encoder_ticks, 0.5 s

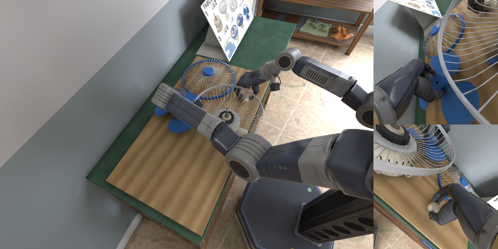R joints 33 -14 -20 107 13 -60 -31, 399 -200 36, 0 0 -100, 97 22 0, 25, tips 15 26 124, 24 65 125, 6 66 125, -9 40 61, -21 40 55. L joints -10 46 -6 41 35 -64 -71, 617 -5 66, 13 4 -99, -27 96 0, 26, tips 15 -17 124, 15 -73 125, 6 -43 68, -10 -40 62, -21 -40 55. Torso joints 671. Base. Camera 270 417 757, 34 -44 -83, -87 -48 -10
2425,1886,1819,3265,2198,1360,1694,25,15,26,124,24,65,125,6,66,125,-9,40,61,-21,40,55,1931,2572,1983,2518,2452,1318,1240,26,15,-17,124,15,-73,125,6,-43,68,-10,-40,62,-21,-40,55,671,0,0,2048

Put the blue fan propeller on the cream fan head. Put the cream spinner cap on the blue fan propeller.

2422,1939,1855,3313,2289,1217,1586,10,17,41,120,23,58,123,6,59,122,-10,40,58,-21,41,53,1967,2621,1981,2669,2413,1158,1367,12,17,-34,121,17,-57,122,6,-43,65,-10,-41,58,-21,-41,53,671,0,0,2048
